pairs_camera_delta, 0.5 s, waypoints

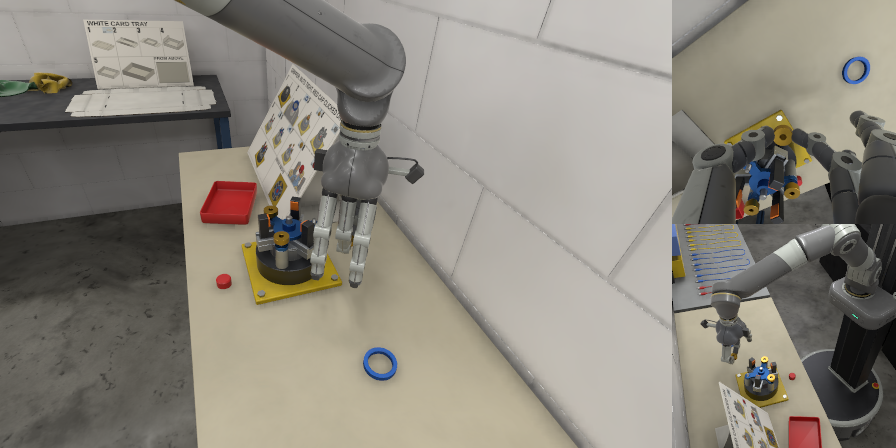R 21 21 634, -7 81 58, -21 56 -80, 21, tips 0 -25 175, 30 94 176, 0 20 178, -30 95 176. Camera 523, 7 -80 -60

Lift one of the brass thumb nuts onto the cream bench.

position x=+25 y=+95 z=+25 rotation rx=-1.5 ry=+13.5 rz=+9.7 grip=-15 thumb thumb_x=+0 thumb_y=+11 thumb_z=-4 index index_x=+0 index_y=+0 index_z=+0 middle middle_x=+0 middle_y=-17 middle_z=-7 ring ring_x=+0 ring_y=+0 ring_z=+0
